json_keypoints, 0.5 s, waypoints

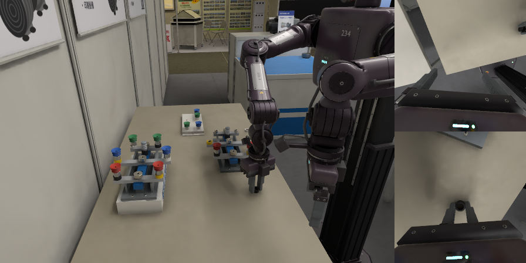R 432 95 17, 0 0 -100, -98 -20 0, 23. L 436 383 190, 0 0 -100, -52 -86 0, 110. Base. Camera 798 792 609, -20 -88 -44, -97 23 -2
{"right": {"points": [431.8, 94.6, 137.3, 452.8, 99.1, 17.3, 410.3, 90.3, 17.4]}, "left": {"points": [436.0, 383.3, 310.1, 402.3, 327.6, 190.2, 469.6, 438.8, 190.0]}, "base": [0.0, 0.0, 0.000]}

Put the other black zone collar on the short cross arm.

{"right": {"points": [430.5, 85.3, 223.2, 440.3, 87.5, 103.2, 420.5, 83.3, 103.2]}, "left": {"points": [435.8, 383.1, 310.2, 402.2, 327.5, 190.2, 469.5, 438.7, 190.2]}}
